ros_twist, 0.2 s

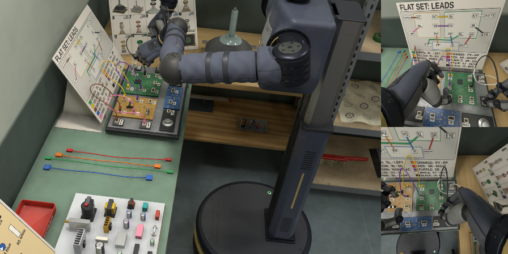R 493 -307 962, -27 53 -80, 78 -36 -51, 0, tips 15 36 124, 17 54 126, 6 45 63, -10 43 55, -22 42 50. L 522 -188 964, 5 -49 -87, -90 -40 17, 18, tips 17 -24 107, 17 -70 108, 7 -44 74, -10 -40 66, -21 -39 60. Base. Camera 307 1279 1899, 1 -76 -65, -99 -8 7

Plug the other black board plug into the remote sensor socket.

right_twist: {linear: {x: -0.071, y: -0.159, z: -0.071}, angular: {x: -0.41, y: -0.85, z: 0.73}}
right_gripper: {position: 0.000}
right_thumb: {thumb_x: 0.000, thumb_y: 0.000, thumb_z: 0.000}
right_index: {index_x: 0.000, index_y: 0.000, index_z: 0.000}
right_middle: {middle_x: 0.000, middle_y: 0.000, middle_z: 0.000}
right_ring: {ring_x: 0.000, ring_y: 0.000, ring_z: 0.000}
right_little: {little_x: 0.000, little_y: 0.000, little_z: 0.000}
left_twist: {linear: {x: -0.020, y: -0.064, z: -0.018}, angular: {x: -0.10, y: 0.28, z: -0.47}}
left_gripper: {position: 0.018}
left_thumb: {thumb_x: 0.000, thumb_y: 0.000, thumb_z: 0.000}
left_index: {index_x: 0.000, index_y: 0.000, index_z: 0.000}
left_middle: {middle_x: 0.000, middle_y: 0.000, middle_z: 0.000}
left_ring: {ring_x: 0.000, ring_y: 0.000, ring_z: 0.000}
left_little: {little_x: 0.000, little_y: 0.000, little_z: 0.000}
cmd_vel: {linear: {x: 0.000, y: 0.000}, angular: {z: 0.00}}
